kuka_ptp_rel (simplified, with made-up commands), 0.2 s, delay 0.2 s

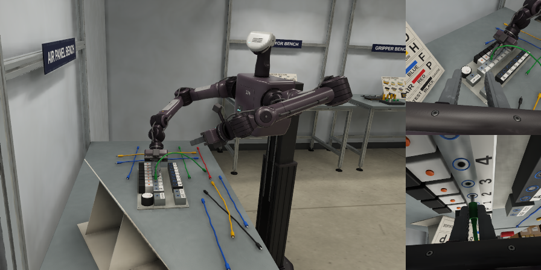R joints 71 39 -93 85 -35 10 60, 564 -27 75, 19 67 -72, -96 28 0, 12. L joints 13 114 -27 111 -4 47 -95, 498 311 346, 44 -76 -47, -87 -50 0, 33. Torso joints 768. Base. Camera 947 1416 742, -37 -88 -30, -93 38 5

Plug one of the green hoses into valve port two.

R: PTP_REL {A1 -0.43, A2 -0.32, A3 -0.12, A4 -0.77, A5 0.33, A6 0.20, A7 -0.47}
R: GRIP(0.0)
L: PTP_REL {A1 -0.16, A2 -0.06, A3 0.17, A4 -0.09, A5 -0.06, A6 0.01, A7 -0.02}
